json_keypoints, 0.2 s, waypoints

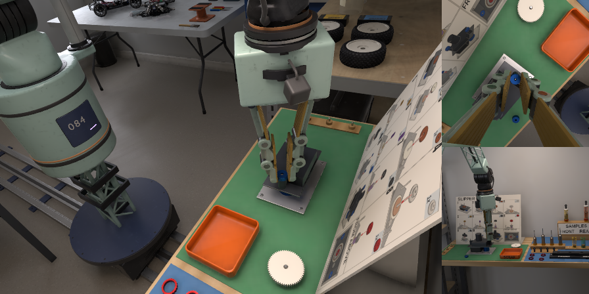R 854 -28 97, 0 1 -100, -87 -49 0, 19. Camera 998 -371 475, -48 60 -65, 84 51 -15
{"arm": {"points": [854.3, -28.6, 217.1, 871.1, -18.2, 97.1, 836.8, -37.5, 97.0]}}

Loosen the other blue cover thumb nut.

{"arm": {"points": [854.5, -28.4, 217.0, 864.6, -16.7, 97.0, 844.2, -41.0, 97.0]}}
